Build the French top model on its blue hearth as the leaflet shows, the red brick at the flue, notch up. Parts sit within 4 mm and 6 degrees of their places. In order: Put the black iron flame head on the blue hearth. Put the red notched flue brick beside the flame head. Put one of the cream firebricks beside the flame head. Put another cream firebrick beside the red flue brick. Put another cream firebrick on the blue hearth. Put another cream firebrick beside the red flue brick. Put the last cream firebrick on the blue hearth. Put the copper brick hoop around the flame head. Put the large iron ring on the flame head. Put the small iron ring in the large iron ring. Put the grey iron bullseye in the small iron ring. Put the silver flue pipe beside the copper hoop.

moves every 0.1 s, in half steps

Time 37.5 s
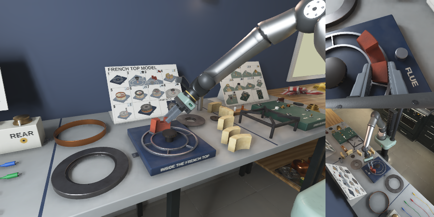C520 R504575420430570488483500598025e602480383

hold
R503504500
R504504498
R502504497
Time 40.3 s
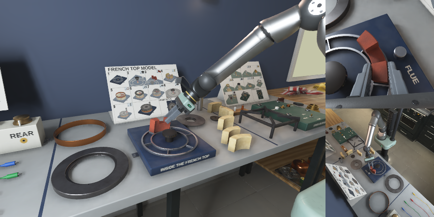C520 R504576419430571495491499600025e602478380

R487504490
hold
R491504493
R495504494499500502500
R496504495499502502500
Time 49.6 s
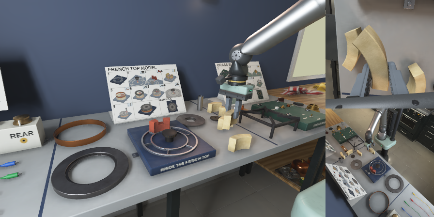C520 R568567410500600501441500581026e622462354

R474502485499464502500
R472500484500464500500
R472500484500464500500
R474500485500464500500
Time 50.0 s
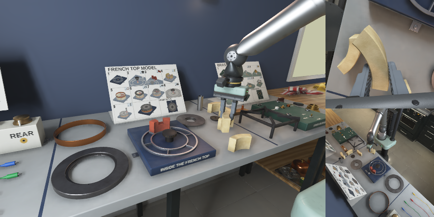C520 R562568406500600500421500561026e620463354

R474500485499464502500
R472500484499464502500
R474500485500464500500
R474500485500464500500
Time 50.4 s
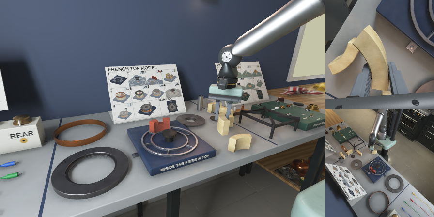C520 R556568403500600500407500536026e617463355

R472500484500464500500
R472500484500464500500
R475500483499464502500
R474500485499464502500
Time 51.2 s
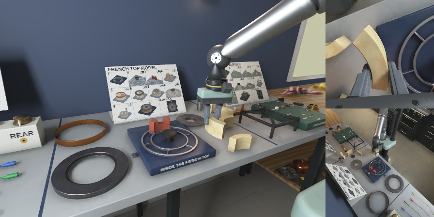C520 R544569396500600500402500480026e612465356

R473500482500464500500
R474498485500464500500
R474500485498464499500
R474502485498464499500
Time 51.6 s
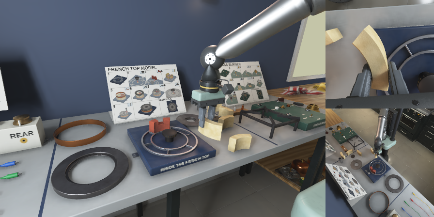C520 R538569392500600500411500454026e609466357

R472500484499464502500
R474500485499464502500
R474500485500464500500
R474500485500464500500
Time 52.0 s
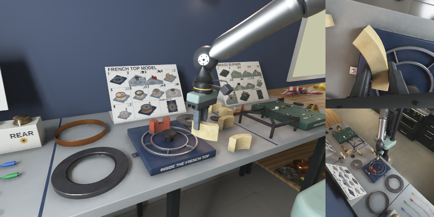C520 R532569389500600499428499431026e606468358

R473500482500464500500
R474500485500464500500
R474500485500464500500
R474500485500464500500
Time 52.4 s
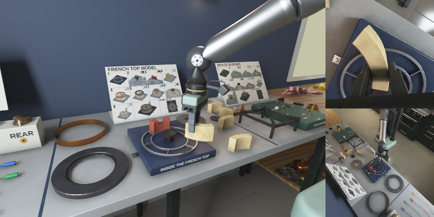C520 R526570385500600500450500413026e603470360

R474502485500464500500
R474500485500464500500
R475500483500464500500
R472500484500466500500
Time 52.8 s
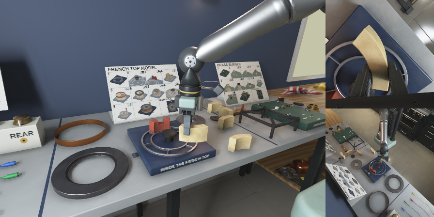C520 R520570382500600500477500403026e599472361

R472500484500464500500
R474500485500464500500
R475500486500464500500
R475504486500466500500
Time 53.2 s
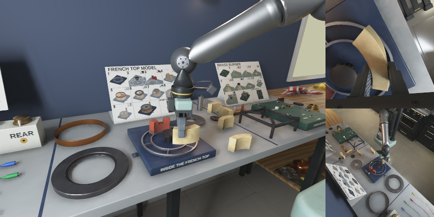C520 R514570378500600500505500400026e595475363

R478510486500472500500
R486518492500482500500
R495528496500492500500
R498520499
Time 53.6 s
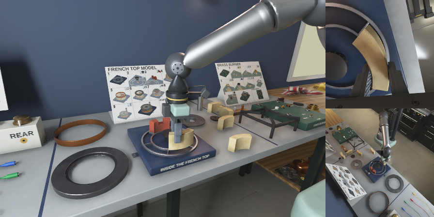C520 R511575376500600500520500402026e592477364

hold
hold
hold
R502500501
R502504501
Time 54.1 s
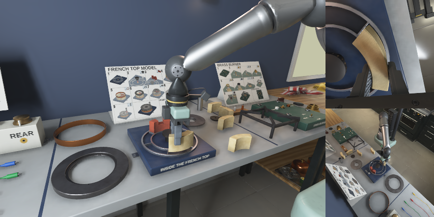C520 R511576376500600500520500402026e592477364

R500508500
R500510500
R500508500
R502508501
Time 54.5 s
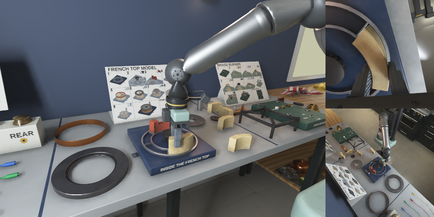C520 R511578376500600500520500402026e591478364

R500508500
R499508502
R499504502
hold
hold
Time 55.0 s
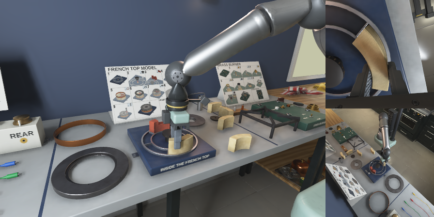C520 R511579377500600500520500402026e590479365

R500498500
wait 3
R500500500500500500513
hold
hold
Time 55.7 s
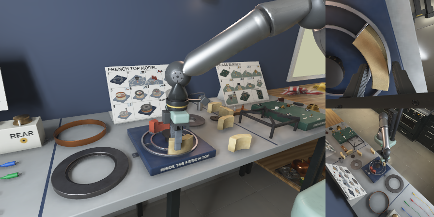C520 R511579377500600500519500402039e590479365

hold
R500490500
R500468500
R500444500500500500506
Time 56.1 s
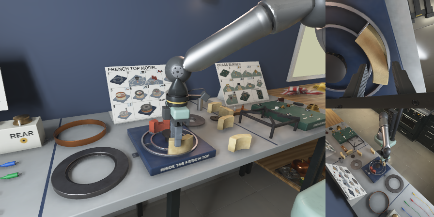C520 R511574377500600500519500402039e591478364

R500428500
R500428500500500500504
R500446500
R500466500
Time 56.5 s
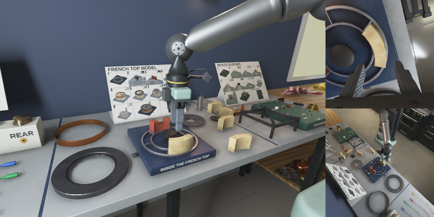C520 R511562377500600500519500402047e596474362

hold
hold
hold
hold
R502500501498500499500
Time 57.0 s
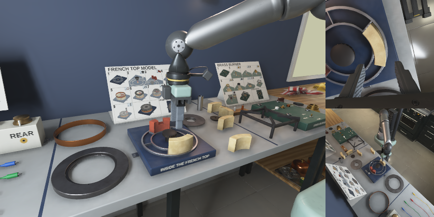C520 R511560376500600500519500402047e596474362

R512504507497508498500
R532512517491524495500
R556520529483542492500
R580526537476560489500
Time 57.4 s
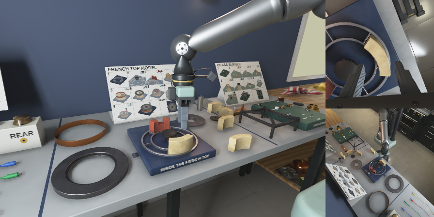C520 R516562379502600494507494400047e599473364

R599528539470578487500
R612528539463594482500
R617524532458606480500
R616518527455616480500
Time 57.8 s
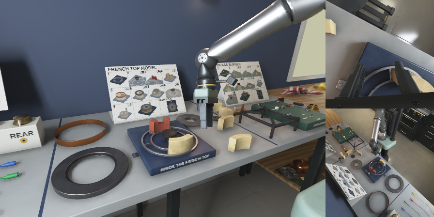C520 R542569388500593464435472429047e610470369

R610510522452620480500
R597502519449620481500
R582496521448618482500
R570494521450610486500
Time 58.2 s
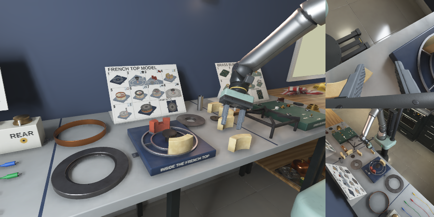C520 R564570393466577445406474522047e624466370

R558492523453598492500e552488495
R547490521459582494500
R538492519467564497500
R525496514477544500500
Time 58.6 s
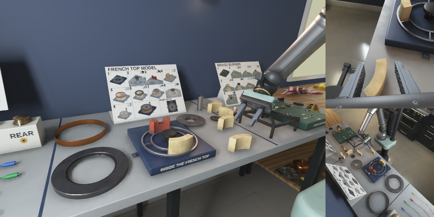C520 R575568398436562455440495580047e633463368

R514498508488524499500
R505498504496508499500
hold
hold
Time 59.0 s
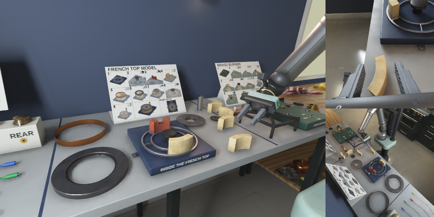C520 R577567399431560459449500586047e634463367

hold
R483520489
R468542480
R460554477
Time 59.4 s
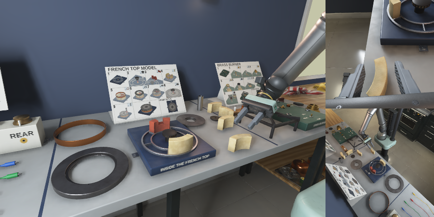C520 R573572397431560459449500586047e632464370

R462558478
R475550483
R491536493501500498500
R498518499
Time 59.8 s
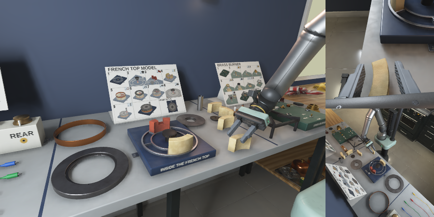C520 R568583393432560459448500586047e627468378

R500506500
hold
R502500501502500501466
hold
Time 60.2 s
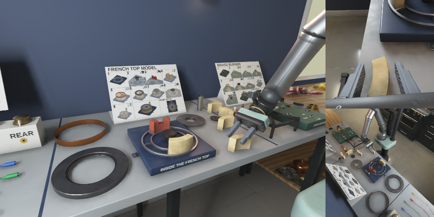C520 R568583393432561459448500586047e627469378

R500500500
hold
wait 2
R489478504498506499500
R476458512498512499500
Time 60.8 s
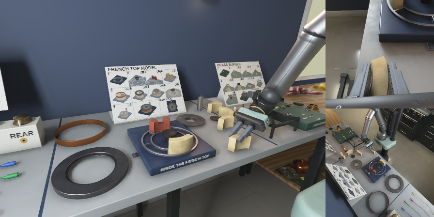C520 R567583394431561460449500586027e627468377

R455460518500522500500
R438470528500532500500
R430476532500536500500
R431478533500536500500
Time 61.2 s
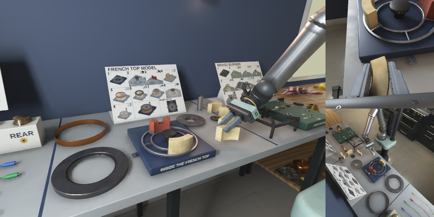C520 R554574399424561476470500595027e627465370

R431478533500536500500
R431478533502536501500
R431478533502538501500
R433478534500538500500
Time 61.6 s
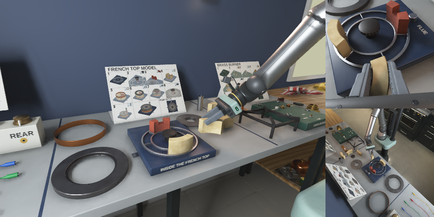C520 R539570407420560497497500600027e624464366

R433476534500536500500
R433478534500536500500
R434478533500538500500
R435482531500536500500
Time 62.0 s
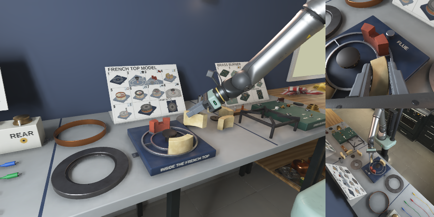C520 R524565414423560519525501597027e620465365

R445504526500530500500
R460528519500524500500
R479536511502514501500
R492534504
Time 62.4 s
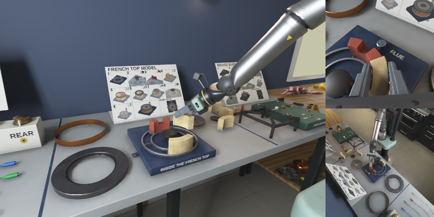C520 R514569418427560532541501591027e608468363

R500520503
hold
R500500500
hold
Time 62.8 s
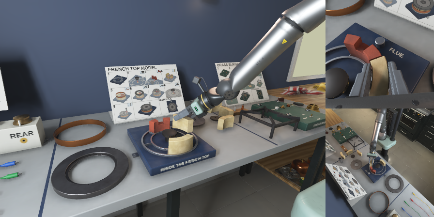C520 R514572419427560533541500591027e606469364

hold
hold
R498500499
R494502501
R494506501
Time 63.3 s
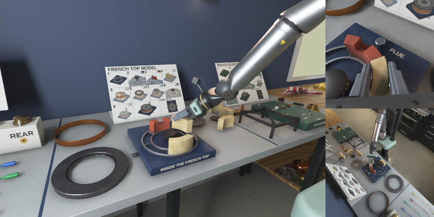C520 R514572419427560533541500591027e605470364

R496508502
R497508500
R500510500
R501510498
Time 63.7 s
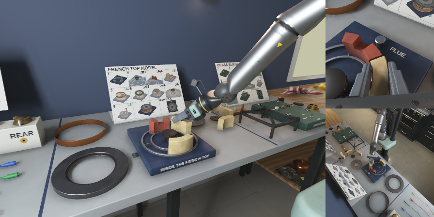C520 R513575419427560533541500591027e604471365

R501510498e486504492
R498508499
R498504499
R502498501
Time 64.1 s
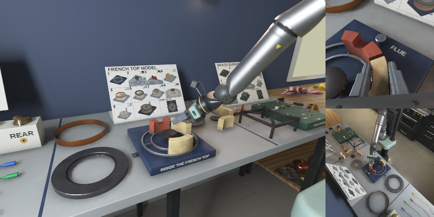C520 R513576419427560533541500591027e602471364

hold
hold
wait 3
R498500499500500500512
hold
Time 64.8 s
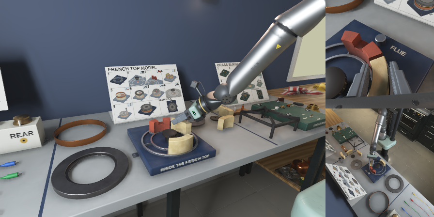C520 R513576419427560533541500591032e602471364

hold
hold
R500490500
R500466500
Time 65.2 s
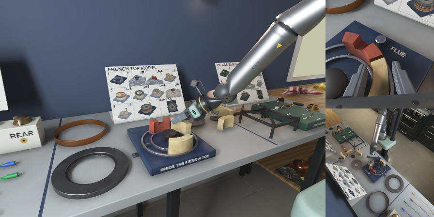C520 R513574419427560533541501591039e602471363

R502442501498500499506
R503426500
R500428500
R498444499
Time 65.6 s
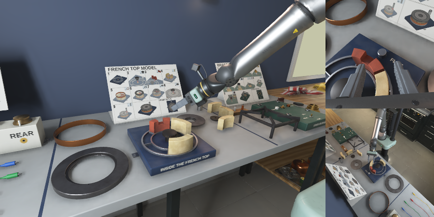C520 R513559419427560533541501591045e613466362

R500466500
R500486500
R499496502502500501503
hold
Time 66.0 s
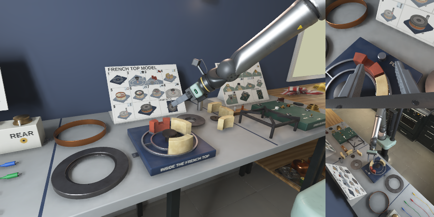C520 R513556419427560533542500591048e616465361

hold
hold
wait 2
R503502502498502499500
R510506510497504498500
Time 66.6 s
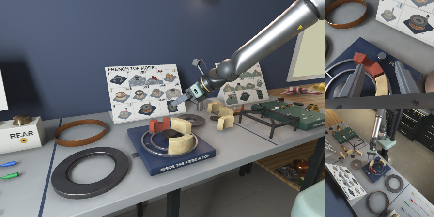C520 R513556419428560533542501591048e616465361

R520510520497508498500
R528514529496512495500
R537516534493514492500
R547518544491518493500
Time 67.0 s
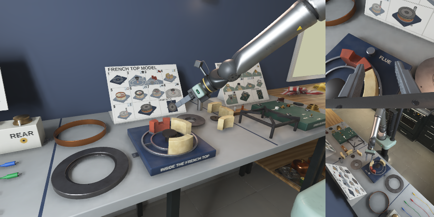C520 R519559425433564537549502587048e618465364

R555520550491520493500
R562522551492522491500
R571522555490526490500
R577520557490528490500
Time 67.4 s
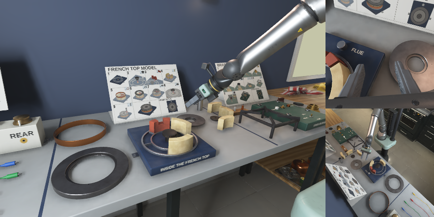C520 R533563437444571543564504577048e623466369

R583518559492530491500e530502523
R587516555492530491500e534502521
R591514553491530493500e537502521
R590510550492530494500e537502518
